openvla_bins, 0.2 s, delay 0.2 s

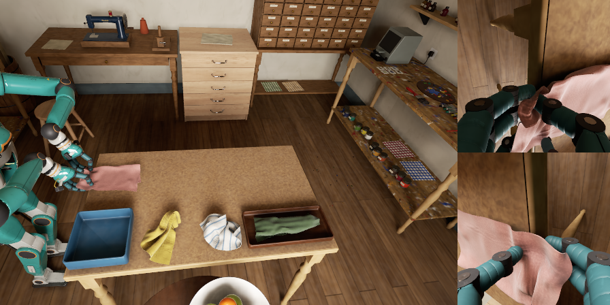R -641 147 1213, 45 49 75, -87 42 25, 24, tips 0 -21 145, 12 20 147, -12 20 146. L -660 79 1273, 40 72 57, 91 -37 -17, 0, tips 0 5 143, 12 -6 145, -12 -6 145. Base. Camera 1000, 7 -72 -69

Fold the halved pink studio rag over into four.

129 129 129 128 126 130 61 128 128 128 128 128 128 128 128 128 128 128 128 128 128 128 1 128 128 128 128 128 128 128 128 128 128 128 128
